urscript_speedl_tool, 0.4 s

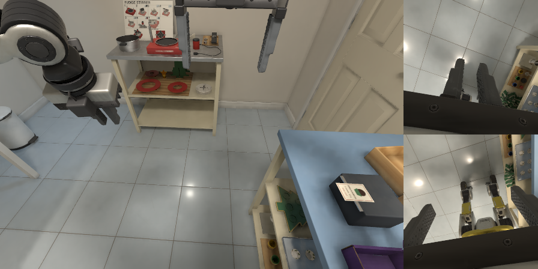R 36 116 281, 0 100 0, 99 0 -11, 110. L -219 267 317, -3 95 31, 100 0 8, 20. Base. Camera 512, 0 71 70, 100 0 0

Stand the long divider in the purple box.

speedl(in_tool([0.000, 0.000, 0.000, 0.00, 0.00, 0.00]), a=5) # right
rq_move(0) # right
speedl(in_tool([0.000, 0.000, 0.000, 0.00, 0.00, 0.00]), a=5) # left
rq_move(209) # left
set_base([-0.001, 0.000, -0.116])
